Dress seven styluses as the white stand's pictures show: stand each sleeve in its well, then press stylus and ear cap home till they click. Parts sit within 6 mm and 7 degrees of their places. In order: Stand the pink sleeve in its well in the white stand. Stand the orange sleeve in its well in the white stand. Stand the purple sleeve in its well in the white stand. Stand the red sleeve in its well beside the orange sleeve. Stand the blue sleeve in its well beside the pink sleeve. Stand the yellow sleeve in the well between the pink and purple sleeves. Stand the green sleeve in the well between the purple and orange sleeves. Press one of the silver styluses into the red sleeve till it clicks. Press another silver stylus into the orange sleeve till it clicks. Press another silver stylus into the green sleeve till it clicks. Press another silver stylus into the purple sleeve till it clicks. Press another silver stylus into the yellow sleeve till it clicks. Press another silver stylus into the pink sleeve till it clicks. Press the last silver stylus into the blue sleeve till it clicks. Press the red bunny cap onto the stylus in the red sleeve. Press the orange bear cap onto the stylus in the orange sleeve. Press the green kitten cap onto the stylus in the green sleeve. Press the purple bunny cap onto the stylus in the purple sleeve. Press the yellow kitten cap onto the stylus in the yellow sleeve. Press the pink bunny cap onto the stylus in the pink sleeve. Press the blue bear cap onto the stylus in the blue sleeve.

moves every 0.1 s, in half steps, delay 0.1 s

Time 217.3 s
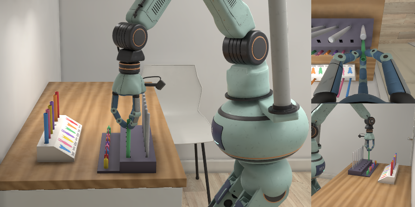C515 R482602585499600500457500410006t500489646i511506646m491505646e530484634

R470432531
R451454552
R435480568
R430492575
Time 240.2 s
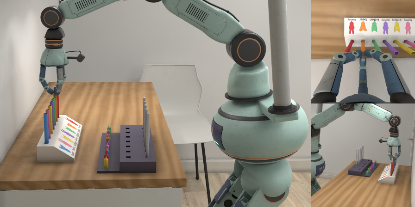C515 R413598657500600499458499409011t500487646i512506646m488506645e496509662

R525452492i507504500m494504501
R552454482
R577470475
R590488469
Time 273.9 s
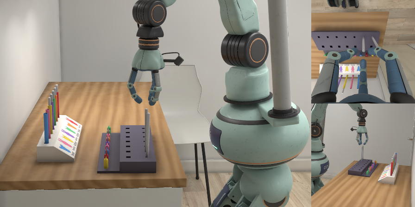C515 R495590598500600500457500410030t500477647i520511647m480512647e544471641

hold
R498518500t500506499i495497499m504497500
R496536499
R496542499t500506500i495497500
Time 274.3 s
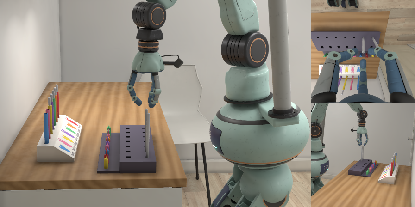C515 R494594598500600500457500410023t500481646i517510647m482510647e542472640

R498540500t500504500i496498500m504498500
R500530500t500504500i496498500m504498500
R502516500t500505500i495497500m504498500
R502506500t500505500i496497500m505497500
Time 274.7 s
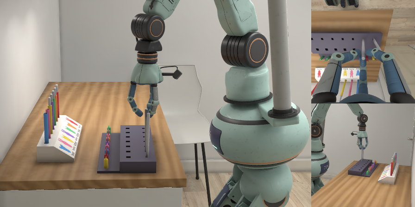C515 R494601598500600500457500410013t500486646i513507647m487508647e538474637

R500502500t500504500i496497500m505497500
Rt500505500i495497500m505497500
R500498500t500501500i499500500m505497500
R500486500t500505497i492496495m507496495
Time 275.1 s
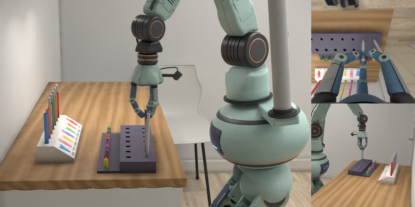C515 R494601598500600500457500410006t500490647i510505648m490506648e538474637

R500472500t500511493i485491489m515492489
R500454500t500516490i479488485m520489485
R496440501
R475434506t500514492i481489487m519490487
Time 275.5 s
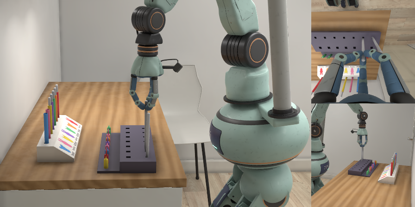C515 R494593598500600500457500410003t500491645i509505646m491505646e542473639

R449436509
R425448513
R410464517
R406472520
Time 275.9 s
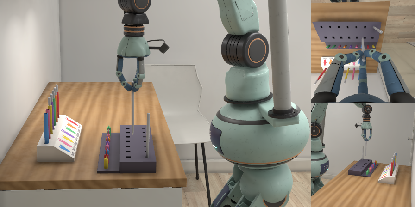C515 R479580600500600500457500410003t500492645i509505646m491505646e541473642

R406472518
R406470518
R404470518
R404470518500498502500
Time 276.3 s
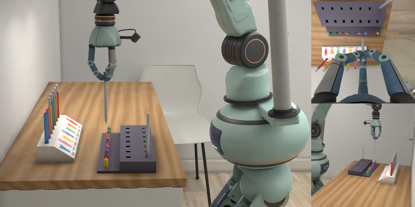C515 R460574604501600500457500410003t500492645i509505646m491505646e533476640

R406472518
R406472518
R406470518
R406472518
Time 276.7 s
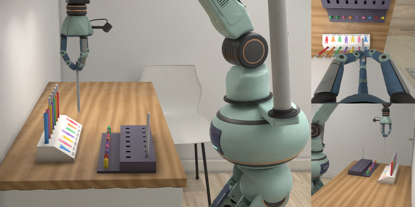C515 R439567608501600500458500409003t500492645i509505646m491505646e520484638

R412476517
R421482516
R437490511
R455494509
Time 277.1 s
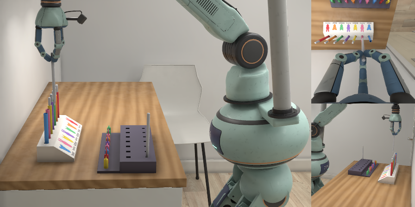C515 R419563611501600500458500409003t500492645i509505646m491505646e502501636

R472496504
R488498502
hold
R500502500
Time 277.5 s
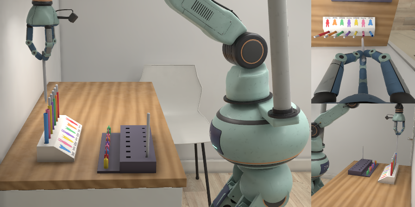C515 R415562612500600500458500409003t500492645i509505646m491505646e499505636

hold
hold
Rm520491487
hold
hold
